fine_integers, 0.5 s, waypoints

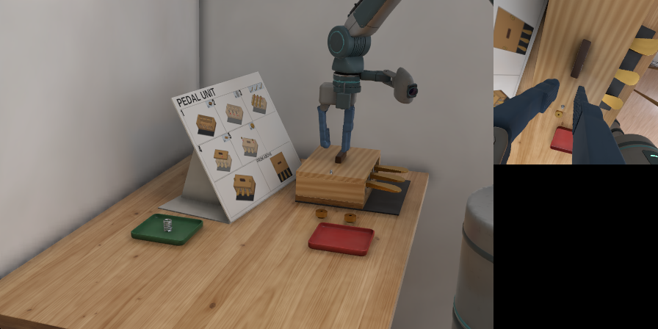R 360 485 132, -1 0 -100, 11 -99 0, 29. Base. Camera -1160 123 561, 89 35 -30, 38 -93 2
36045,48450,13162,-31334,-1709,161,2927,0,0,0

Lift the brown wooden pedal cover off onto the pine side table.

41371,48873,13620,-31375,-879,13,2928,-7,-2,1
